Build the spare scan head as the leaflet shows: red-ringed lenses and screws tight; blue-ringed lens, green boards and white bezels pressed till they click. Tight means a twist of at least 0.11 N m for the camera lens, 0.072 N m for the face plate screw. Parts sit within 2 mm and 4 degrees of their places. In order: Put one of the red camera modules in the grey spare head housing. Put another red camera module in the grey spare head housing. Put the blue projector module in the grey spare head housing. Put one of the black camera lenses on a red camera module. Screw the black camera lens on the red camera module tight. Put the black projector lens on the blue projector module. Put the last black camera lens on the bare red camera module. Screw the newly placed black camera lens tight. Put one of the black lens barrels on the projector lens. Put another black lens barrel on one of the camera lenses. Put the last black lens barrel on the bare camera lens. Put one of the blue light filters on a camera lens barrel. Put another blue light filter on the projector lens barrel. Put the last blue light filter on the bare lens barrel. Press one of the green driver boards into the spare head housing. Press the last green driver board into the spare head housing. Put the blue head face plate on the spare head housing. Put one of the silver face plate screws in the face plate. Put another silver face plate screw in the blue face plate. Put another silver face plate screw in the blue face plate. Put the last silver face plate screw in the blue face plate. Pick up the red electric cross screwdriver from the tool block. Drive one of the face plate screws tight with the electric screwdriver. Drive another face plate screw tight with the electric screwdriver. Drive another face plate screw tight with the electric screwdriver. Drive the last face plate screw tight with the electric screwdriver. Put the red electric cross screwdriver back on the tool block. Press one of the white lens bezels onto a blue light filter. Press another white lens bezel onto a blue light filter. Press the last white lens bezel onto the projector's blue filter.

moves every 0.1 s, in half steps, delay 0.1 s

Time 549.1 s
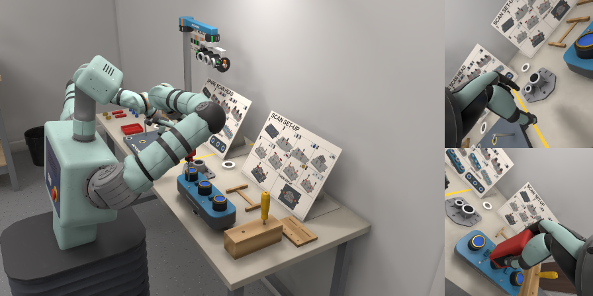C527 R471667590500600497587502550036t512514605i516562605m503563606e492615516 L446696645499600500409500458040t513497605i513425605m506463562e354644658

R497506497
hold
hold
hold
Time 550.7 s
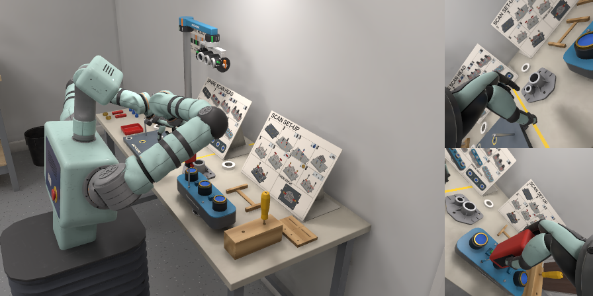C527 R471672590500600497587502550037t511514605i518562606m504563605e493619517 L446696645499600500409500458040t513497605i513425605m506463562e354644658

R500502497500502500500t506543481i499473490m500483494
R497504497500504500500t507547477i499470488m500481493
R497506497t507547477i499470488
R500506500500502500500i500469488
R500506500500502500500
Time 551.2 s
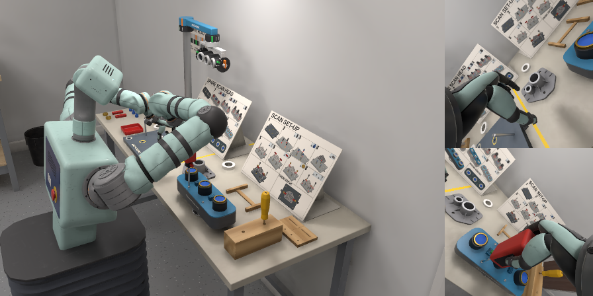C527 R471672590500600498588501548035t511515604i519562605m503563605e493618518 L446696645499600500409500458040t513497605i513425605m506463562e354644658

R499506499500502500500
R497506497500502500500
R497506494500502500500
R496506493500502500500t510547477
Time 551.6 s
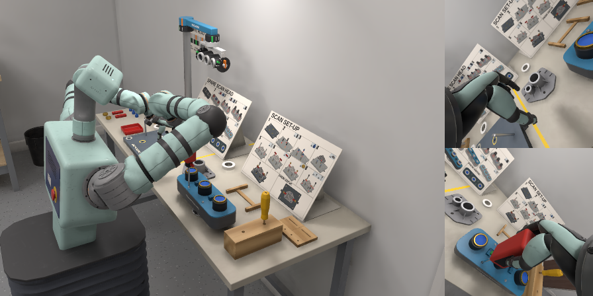C527 R471672590500600498588501547035t509514604i521561605m504563605e492618518 L446696645499600500409500458040t513497605i513425605m506463562e354645658

R499506493500504500500
R500506494
R500506494
R502506496499502501500t510547476
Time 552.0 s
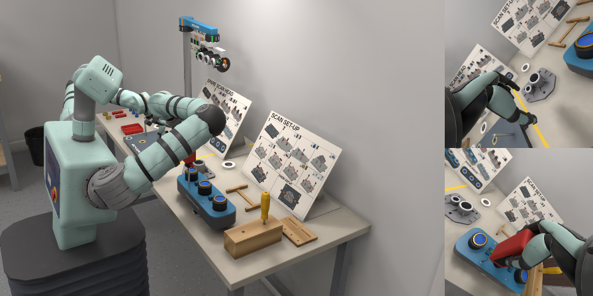C527 R471672590500600498589501545035t511514604i521561605m504563605e492617518 L446696645499600500409500458040t513497605i513425605m506463562e354645658

R503506497
R503506497500502500500
R501506499500504500500
hold
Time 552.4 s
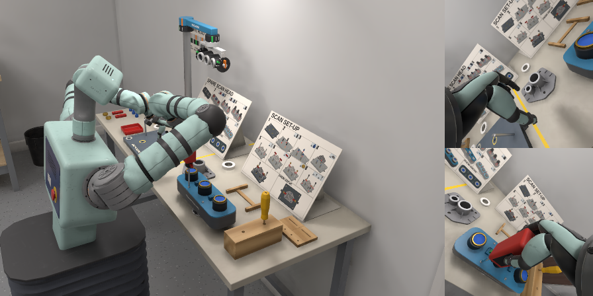C527 R472673590500600498590501544035t514514604i521561605m503562605e492617518 L446696645499600500409500458040t513497605i513425605m506463562e354645658

R499506501500502500500
hold
R497506500500502500500
R496506498500504500500i496469487
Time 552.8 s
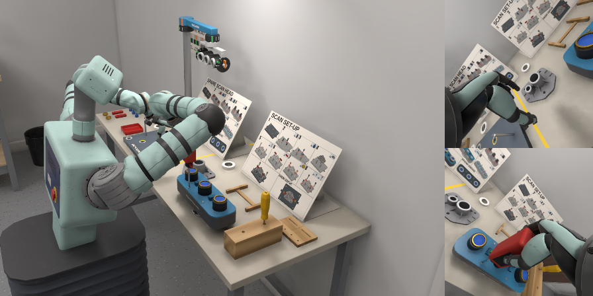C527 R472673590499600498591502542035t515514604i521561605m503562605e492617519 L446696645499600500409500458040t513497605i513425605m506463562e354645658

R496506496
R496506496500502500500
R497506494500502500500
R499506493500502500500
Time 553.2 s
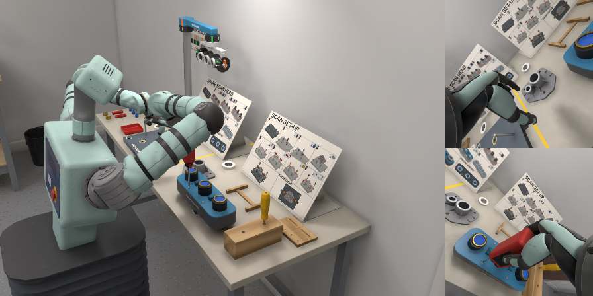C527 R471673590499600498591501541035t517514604i518562605m503561605e491616520 L446696645499600500409500458040t513497605i513425605m506463562e354645658

R499504493500502500500t502547477m501484494
R499504493500504500500
R500506494
R502506496500502500500
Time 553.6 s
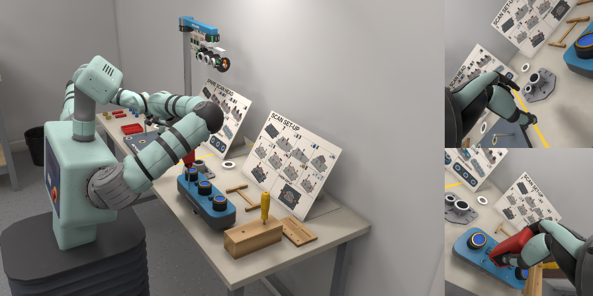C527 R471673589500600498592501539035t518514604i518562605m503561605e490616519 L446696645499600500409500458040t513497605i513425605m506463562e354645658

R503504497500502500500
R503506497500502500500t501547477
R501504499500502500500
R500504500500504500500
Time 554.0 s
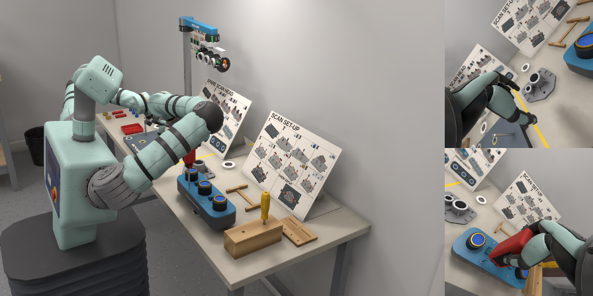C527 R472673589500600498593501538035t515514604i518562605m503562605e490616519 L446696645499600500409500458040t513497605i513425605m506463562e354644658

R499504499
R497504497500504500500
Rt513546478m500480493
R499504496500504500500t517546478i498471488m500479493
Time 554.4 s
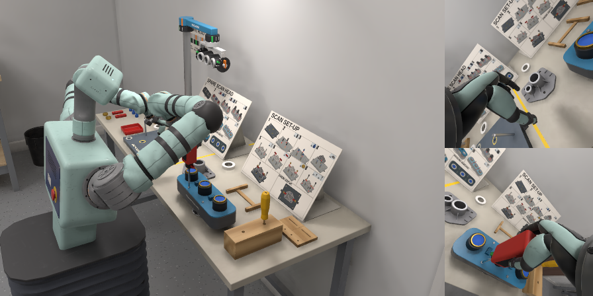C527 R472673590500600498593501536035t503515603i519560605m504565605e490615520 L446696645499600500409500458040t513497605i513425605m506463562e354645658

Rt521547478
R500502497499506501500t523547477i498473489
R500496497500500500500t526547477i500474489
hold
